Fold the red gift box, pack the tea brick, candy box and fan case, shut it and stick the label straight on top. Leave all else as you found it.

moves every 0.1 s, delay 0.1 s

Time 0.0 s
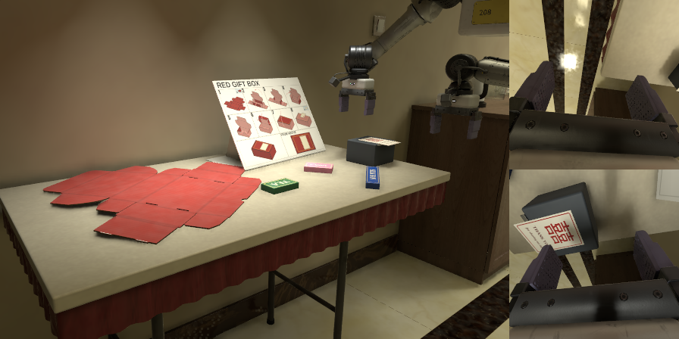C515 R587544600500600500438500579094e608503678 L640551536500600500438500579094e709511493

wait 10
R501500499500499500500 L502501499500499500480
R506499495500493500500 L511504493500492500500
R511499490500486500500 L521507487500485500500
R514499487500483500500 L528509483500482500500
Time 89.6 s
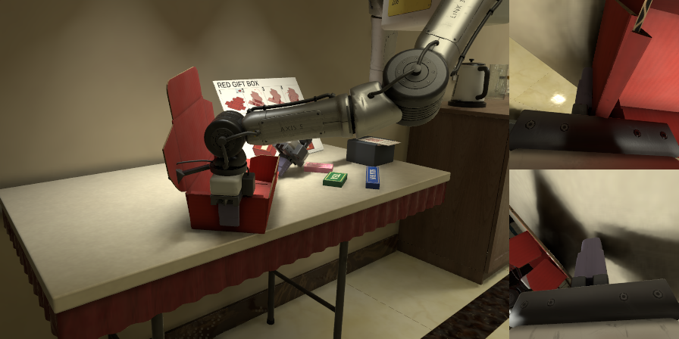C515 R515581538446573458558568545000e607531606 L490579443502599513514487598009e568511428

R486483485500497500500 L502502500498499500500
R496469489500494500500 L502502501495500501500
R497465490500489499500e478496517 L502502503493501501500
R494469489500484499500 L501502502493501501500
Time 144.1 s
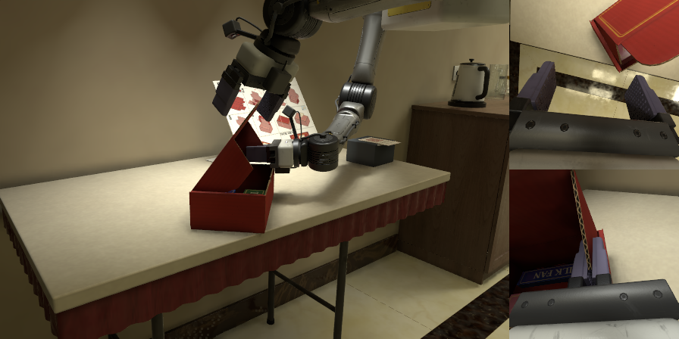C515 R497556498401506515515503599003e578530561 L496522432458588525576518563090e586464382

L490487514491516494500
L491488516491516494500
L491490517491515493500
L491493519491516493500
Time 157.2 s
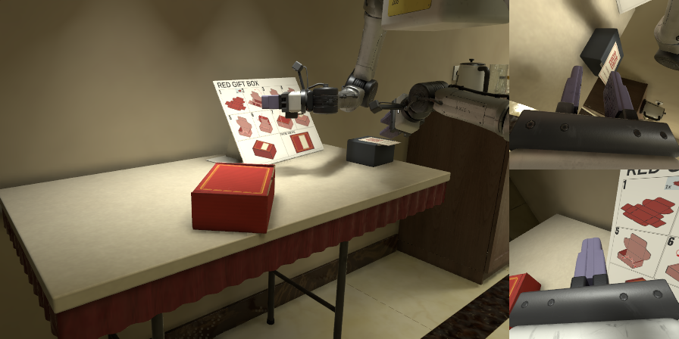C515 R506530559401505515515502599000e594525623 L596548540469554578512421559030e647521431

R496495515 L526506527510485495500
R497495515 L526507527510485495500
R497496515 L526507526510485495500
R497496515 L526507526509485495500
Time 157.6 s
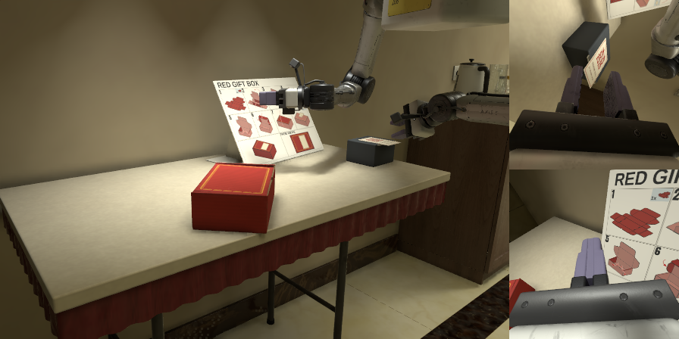C515 R505529564401505515515502599000e593523627 L606550550457546578496413550030e666517444

R496495514 L526507526509485495500
R497495514 L526507526509485495500
R497496514 L524506523509486495500
R498498509 L515503515506491497500
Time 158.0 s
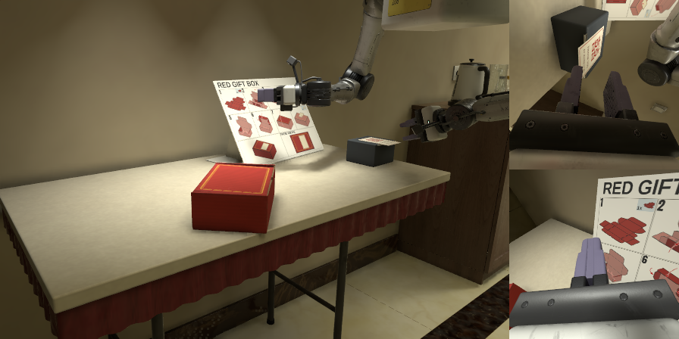C515 R503527571401505515515502599000e593520633 L618554563442539572479408532030e689499472

R499499503 L505501505502497499500
hold
hold
hold
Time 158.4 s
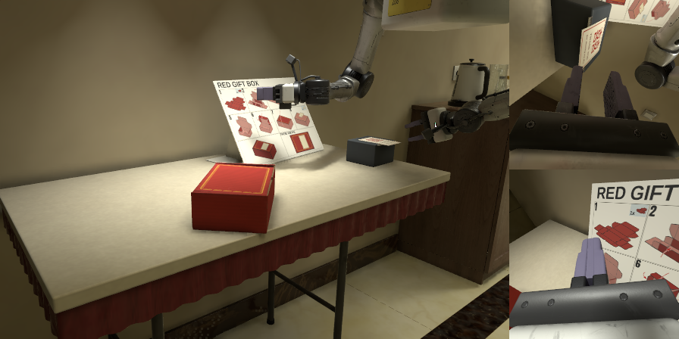C515 R503526573401505515515502599000e593519634 L620554565439537570475407528030e691497475

hold
R499500499 L500500500
hold
R499500500
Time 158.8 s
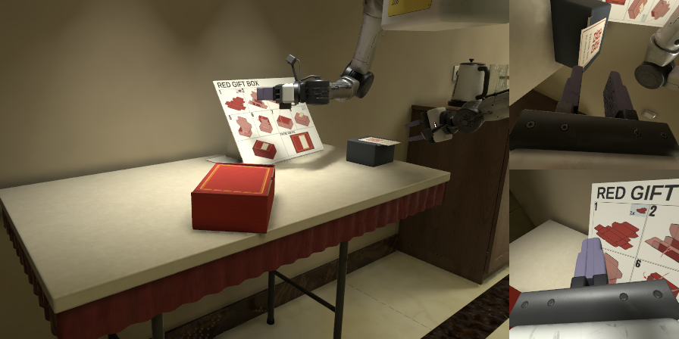C515 R503526573401505515515502599000e593519634 L621554565439537570475407528030e691497475

L500500501
hold
hold
L497510505506500505500
L495519510511499510500
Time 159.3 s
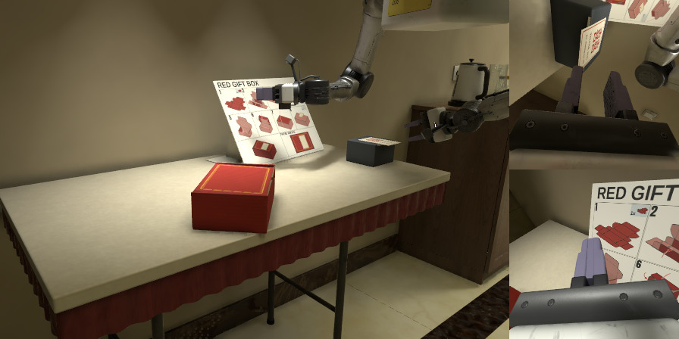C515 R503526573401505515515502599000e593519634 L621554566439536570476407527030e689499475

L492523513513499512500e477524514
L491520514513499511500
L489514515510500508500
L487507515505500504500
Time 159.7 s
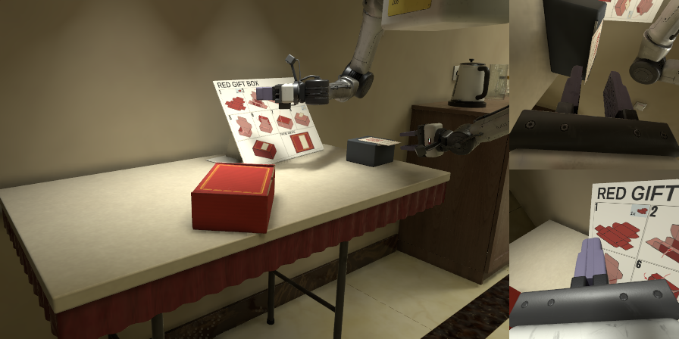C515 R503526573401505515515502599000e593519634 L617563571434512574492401509030e679508482

L487503515502500502500
L488501514502500501500
L493500509501500501500
L497500503
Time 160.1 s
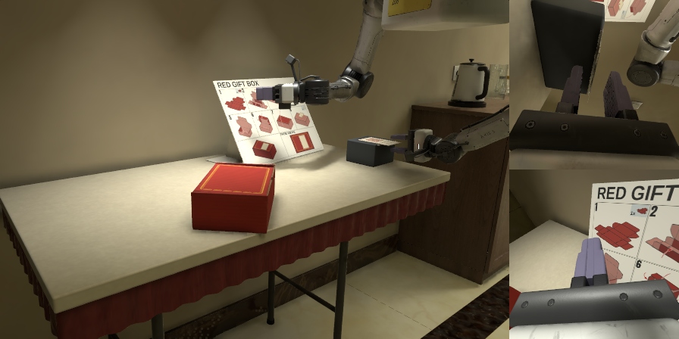C515 R503526573401505515515502599000e593519634 L612564577433507574495400505030e674512486

hold
hold
hold
hold
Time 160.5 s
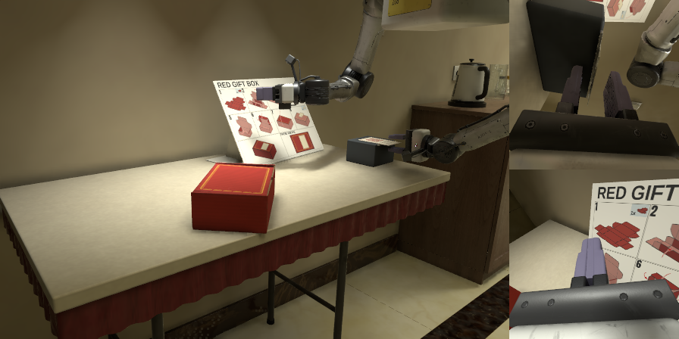C515 R503526573401505515515502599000e593519634 L612564577433507574495400505030e674512486

L500500500500500500470
hold
hold
hold
hold
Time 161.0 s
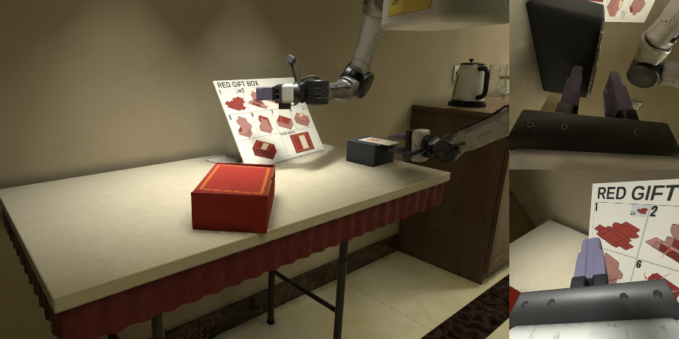C515 R503526573401505515515502599000e593519634 L611564577433507574495400505026e674512486

hold
hold
hold
hold
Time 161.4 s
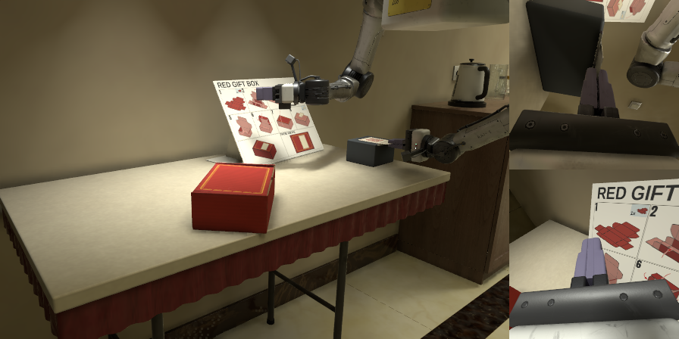C515 R503526573401505515515502599000e593519634 L611564577433507574495400505000e674512486

hold
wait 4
L502494497
L504488495
L506481492501500501500
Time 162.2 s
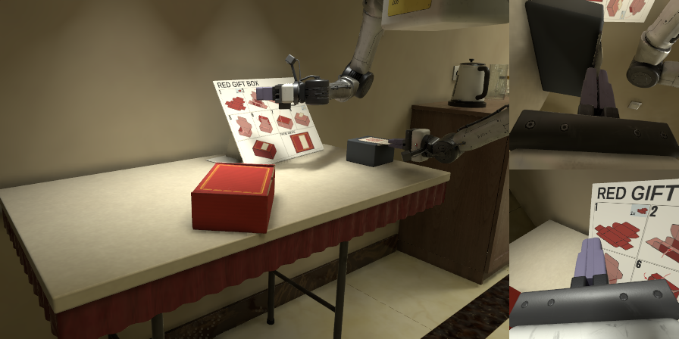C515 R503526573401505515515502599000e593519634 L611563577433507574495400505000e675511486

L507475493
L506473494502500501500
L506475494502500501500
L504484495
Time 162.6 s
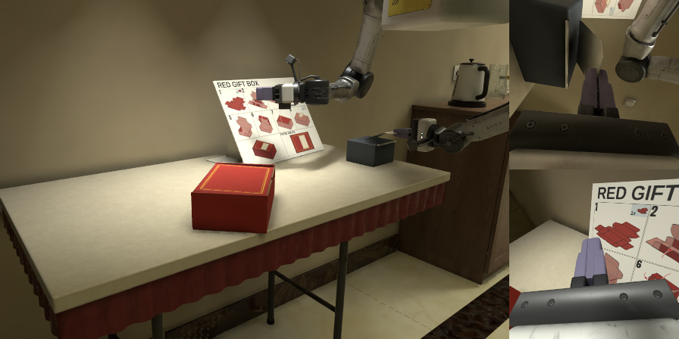C515 R503526573401505515515502599000e593519634 L614553574433505574497400503000e681507479

hold
hold
hold
B500500501
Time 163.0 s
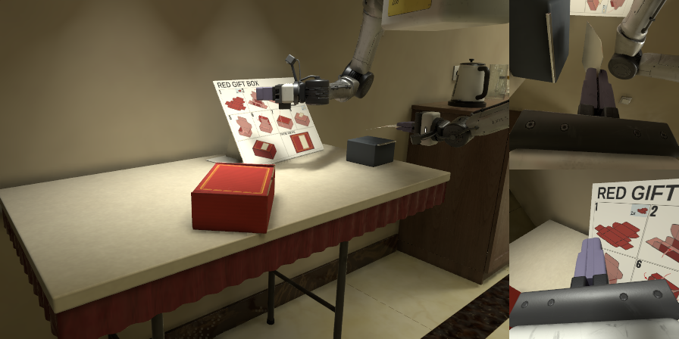C515 R503526573401505515515502599000e593519634 L615550573433504574497400502000e682506479

B500500511
B500500528
B500500545
B500500555
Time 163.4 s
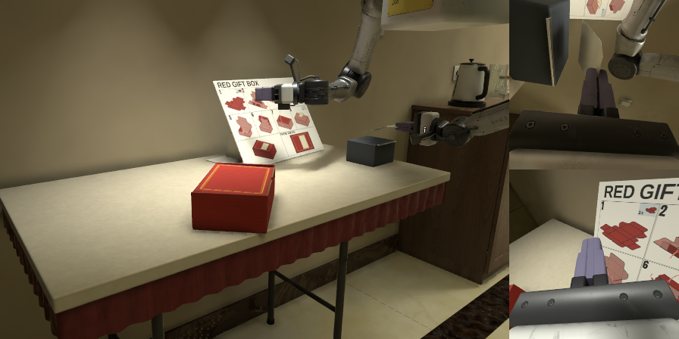C515 R500526567401505510510502599000e586519632 L613550573429504571497400502000e685506484

B500500557
B500500550
B500500535
B500500515
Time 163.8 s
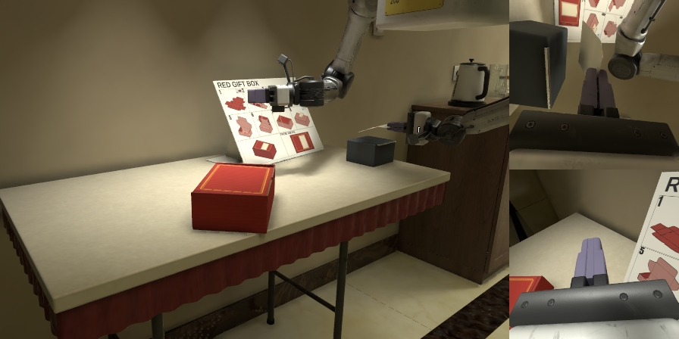C515 R495526548400505495495502600000e571519626 L606550572419504559497400502000e691506494

hold
hold
hold
hold
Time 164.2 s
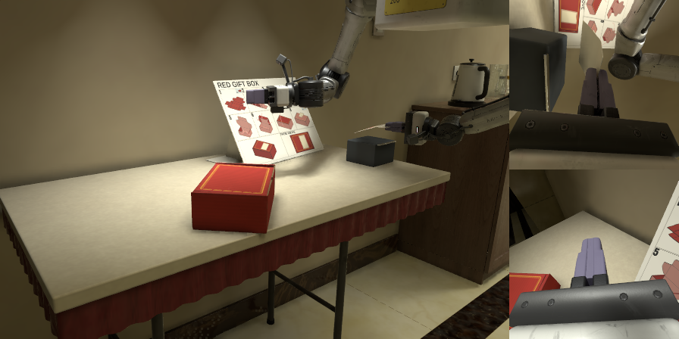C515 R495526547400505493493502600000e570519626 L605550572419504558497400502000e691506494

R497502490504496495500 L487499488500498500500
R494504481508491491500 L474498476500496500500
R492503475509489489500 L466498469500496500500
R492504476510489489500 L466498469500496500500
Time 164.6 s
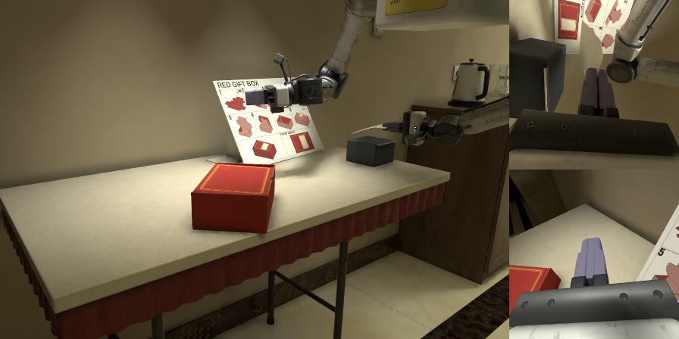C515 R494527542402514486485496599000e565519625 L598550565417504555496400502000e689509491

R493505477510489489500 L468499470500495500500
R494505478510489489500 L469499470500495500500
R494505478510489488500 L468498471500495500500
R493505477510489488500e470493491 L467498470500495500500
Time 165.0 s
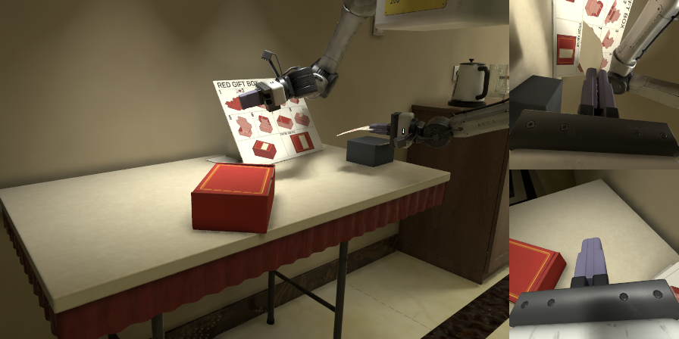C515 R491529533408530476470486595000e558518622 L586549554414504550496400501000e686513487

R493505477509489488500e469492489 L468498470500495500500
R494504478509489489500 L468498470500495500500
R495504478510489489500 L469498470500495500500
R495505478510489488500 L468498470500495500500
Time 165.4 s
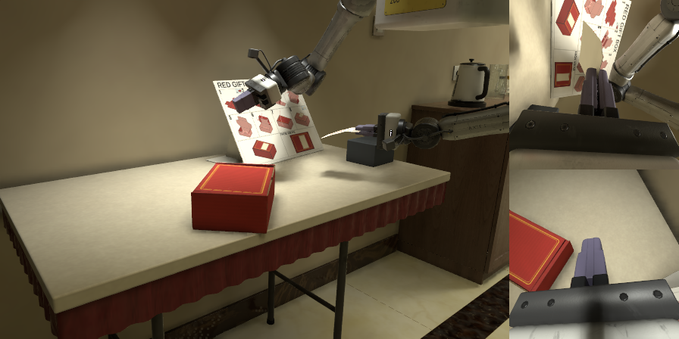C515 R488531523419549467453480586000e546515618 L573548541410504544496400501000e680518483

R494505478510490488500 L468498470500495500500
R494504478509490489500 L468498471500496500500
R495504479509489489500 L469498471500496500500
R495505479510489488500 L469498470499495501500
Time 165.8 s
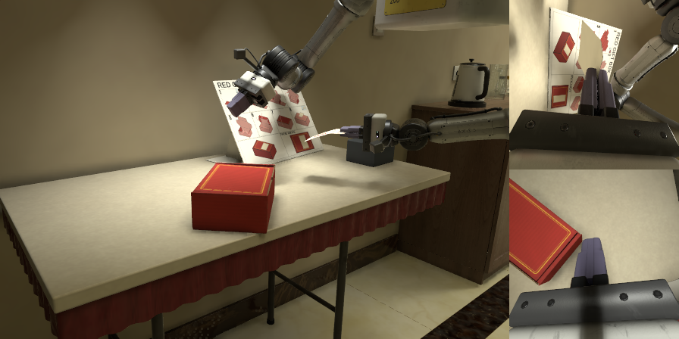C515 R486533513436568464435477573000e532511608 L557547527407504537496400501000e671524477

R495504479510489488500 L468499470500495500500
R496504479509489489500 L468499471500495500500
R496504479509489489500 L468499470500495500500
R495504480510490489500 L469500471500495500500
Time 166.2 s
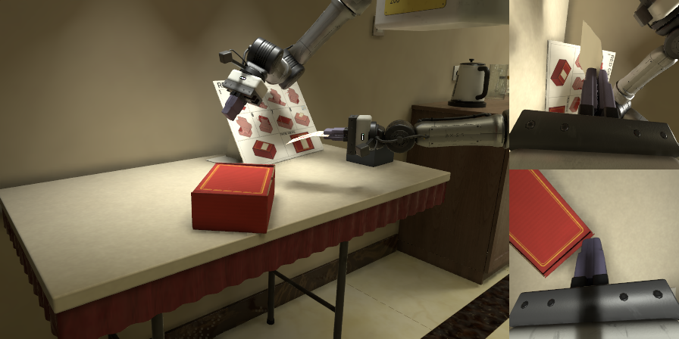C515 R484535505452581465422479559000e525508600 L545547515405504531496400501000e665527474

R495503479510490488500 L468500470500496500500
R495503479510489488500 L468500470500496500500
R495503479509489489500 L469501470500495500500
R496504480509489489500 L469502470500495500500
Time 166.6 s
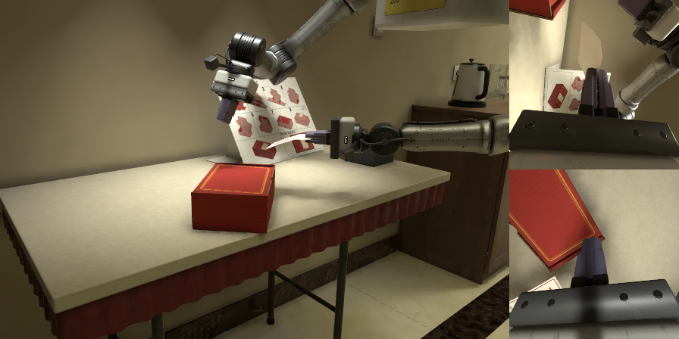C515 R482537495474593473410487541000e516503584 L530547501403503524497400501000e652531469

R496504481510490489500 L469502471500495500500
R495502480510490489500 L468502469499495500500
R495502480510489489500 L468502470500495500500
R496503481510489489500 L469502470500495500500
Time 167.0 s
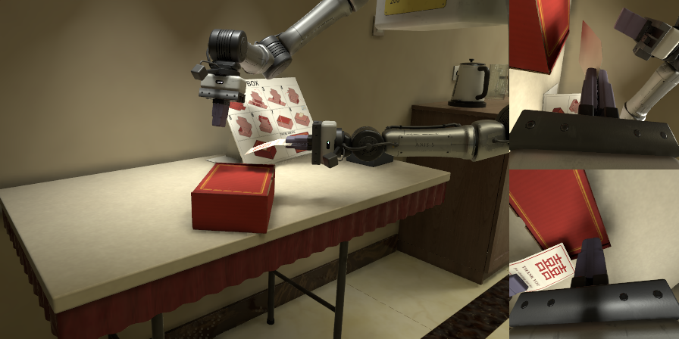C515 R480538487493599485403497526000e512497568 L517548488402503517497400501000e640534466

R496503481510489489500 L469502471500496499500
R496502482509490490500 L471502472500496499500
R497501488505494493500 L482501482
R499500496 L494500494500499500500
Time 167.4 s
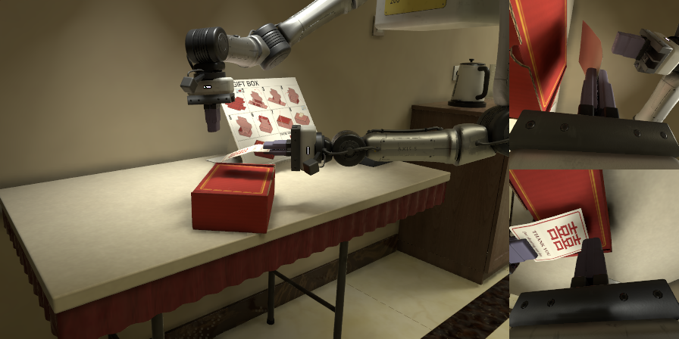C515 R478539479510600498401510511000e511490552 L504548476401504511496400500000e630534462

hold
hold
R502511500 L500511500499500498500
R505521499 L499521500499500495500
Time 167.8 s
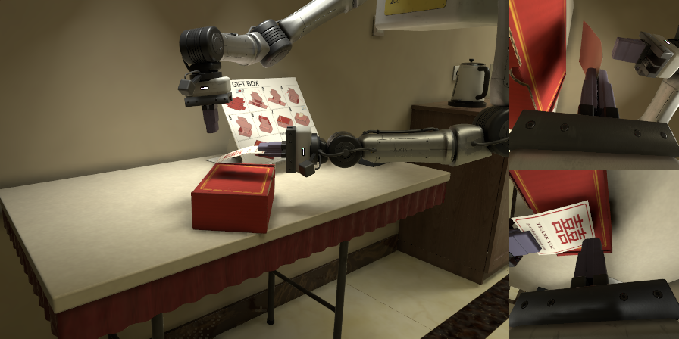C515 R478539479511599499401511511000e511490552 L504548476401504511496400500000e630534462

R508527500 L499524501500500495500
R508526500 L499520501500500496500
R507527500 L499515501
R507526499 L500511500
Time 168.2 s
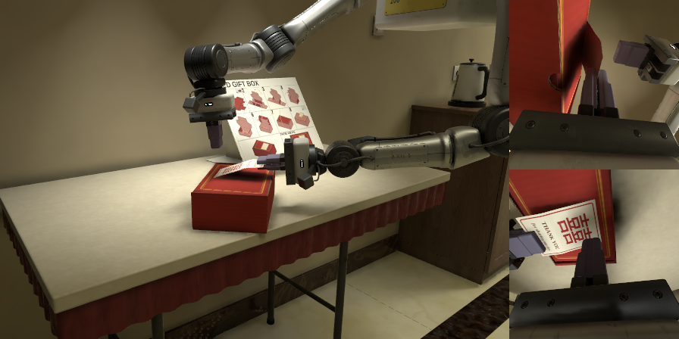C515 R481549479511599499401511511000e514494551 L503557476401510511490400501000e628534463

R505526499 L500506500
R502525500
R500520500
R500514500
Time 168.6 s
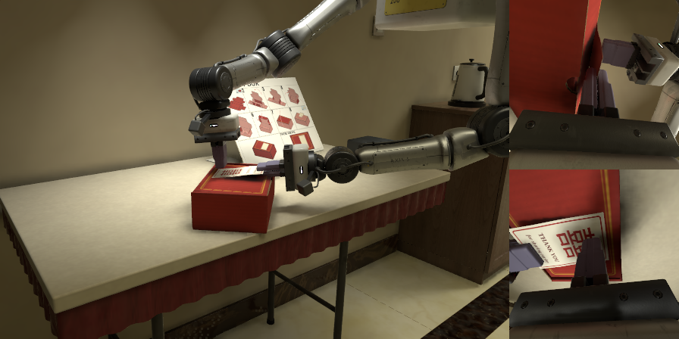C515 R483560478511599499401511511000e517497548 L503560476401510511490401501000e628534463

R500507500
hold
hold
L502500500500500500510
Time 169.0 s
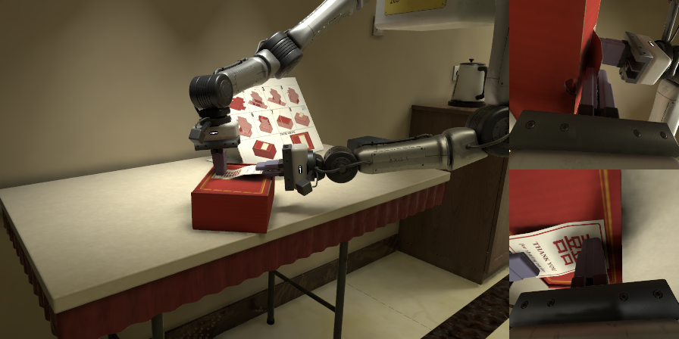C515 R483563478511599499401511511000e518498547 L503560476401510511490401501000e627534463

L502500500500500500509
hold
hold
hold
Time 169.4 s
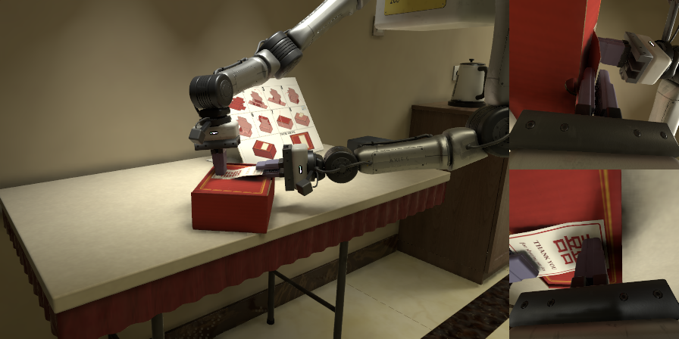C515 R483563478511599499401511511000e518498547 L503560476401510511490401501009e627534463

L503500499
L506499499
L513499498
L520499497
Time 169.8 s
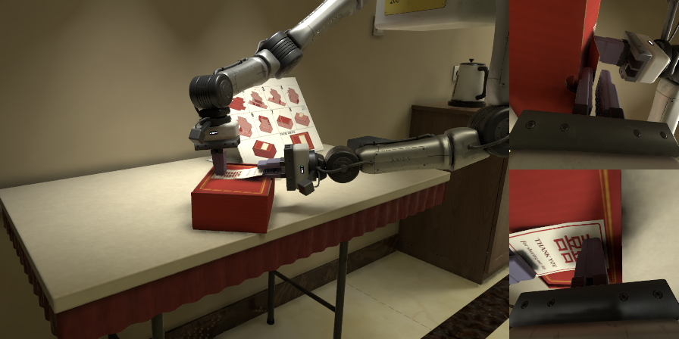C515 R483563478511599499401511511000e518498547 L505560476401510511490401501009e630534463

L527497496
L532495496
L537493496
L537492496
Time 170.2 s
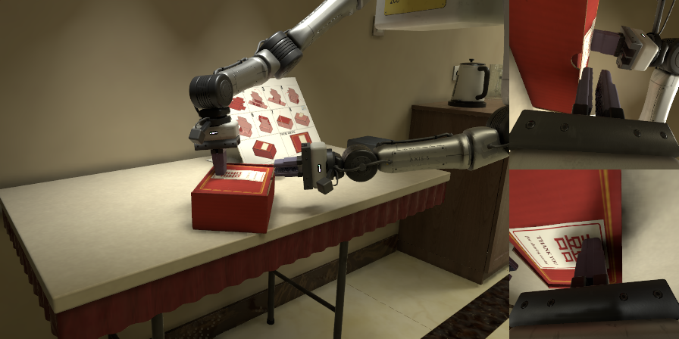C515 R483563478511599499401511511000e518498547 L515559475401511511489401501009e639533462

L524494497
hold
hold
hold
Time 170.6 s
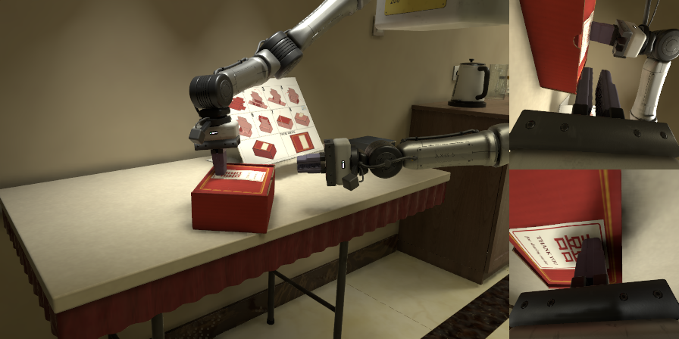C515 R483563478510599499401511511000e518498547 L525556474401511511490401501009e650532460

R506496500
R513490499
R523492497
R528499497
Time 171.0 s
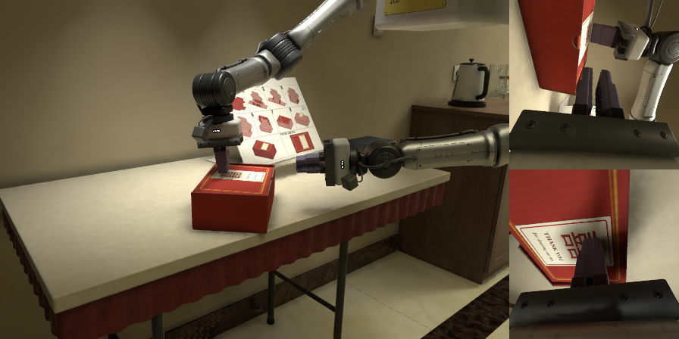C515 R486561478510599499401510511000e519500550 L525556474401510511490401501009e650532460

R521508497
R508512499
R501509500
R501502500
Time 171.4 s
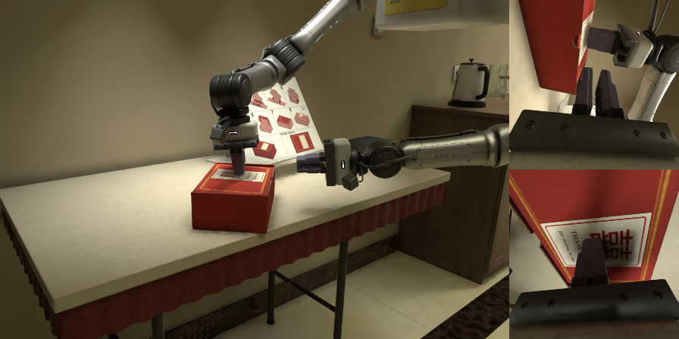C515 R493563477511599499401511511000e521502551 L525556474401510511490401501009e650532460

R505495500
R512488499
R522491497
R528500497e505507505
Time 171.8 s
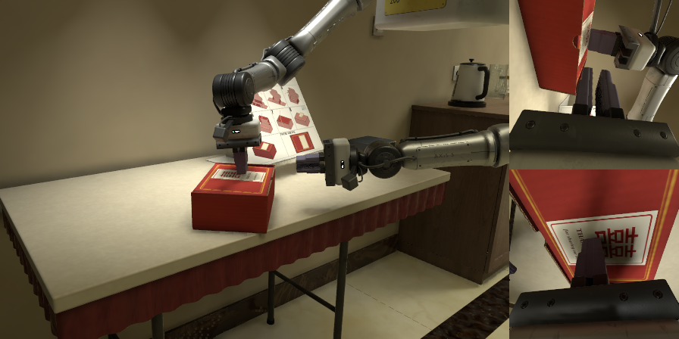C515 R496561477511599499401511511000e521503553 L525556474401510511490401501009e650532460

R521509497
R508512499
R501508500
hold
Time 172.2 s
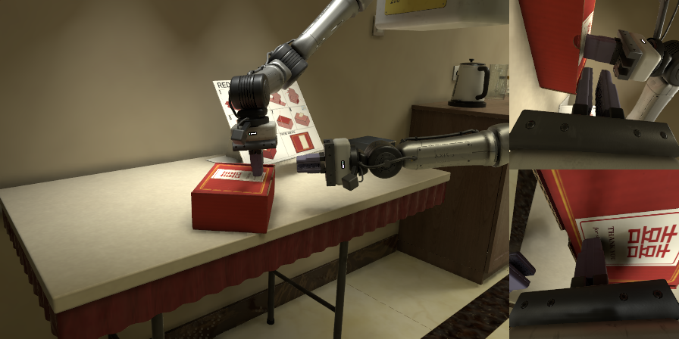C515 R504564476511599499401511511000e523505554 L525556474401510511490401501009e650532460

hold
R500482504500500500540 L501495491500500500540
R502463510500500500540 L501489483500500500540
R503458520500500500540 L500486478500500500540
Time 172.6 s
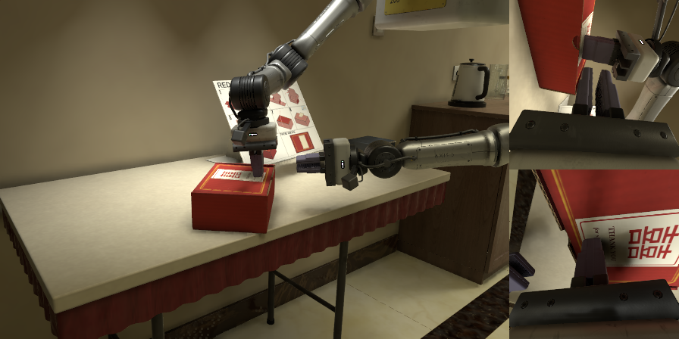C515 R504562477511599499401511511000e522505555 L525556473401510511490401501009e650531459

R506465531500500500540 L500486479500500500540
R508470539501500500540 L501487480500500500540
R509471542501500500540 L501487480500500500540
R508471541500500500540 L500487479500500500535
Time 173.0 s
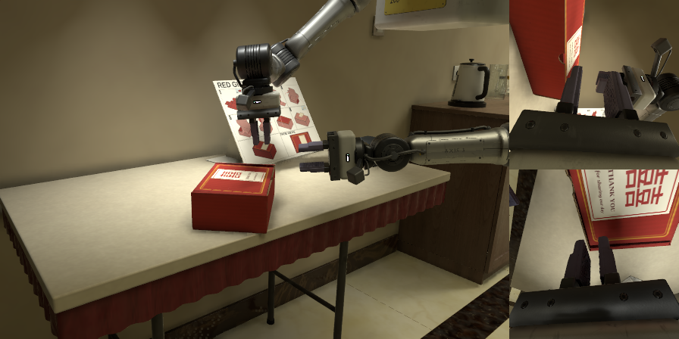C515 R507544490510600499401510511024e518504573 L526549463401511511489401501040e651529449

R507474538500500499540 L500487481
R505484525501500499533 L500493488
hold
L500500499
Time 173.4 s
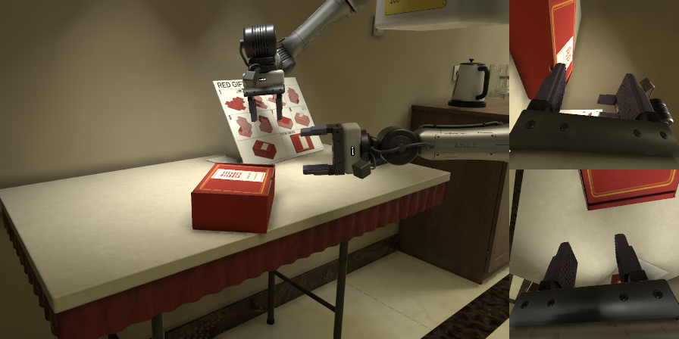C515 R509536503510599499401510511055e517503583 L526545456401511511490401501070e652528443

hold
hold
hold
hold
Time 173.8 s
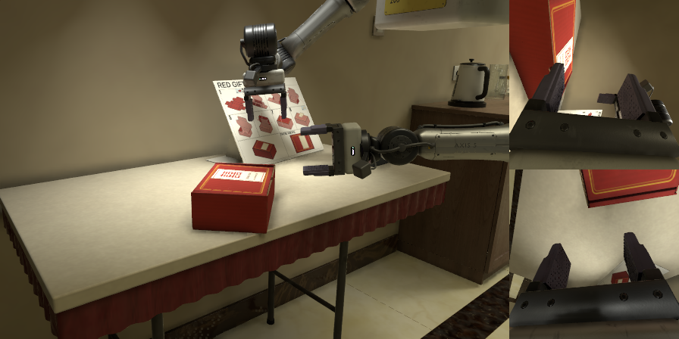C515 R509536503510599499401510511070e517503583 L526545456401510511490401501070e652528443

hold
hold
hold
hold
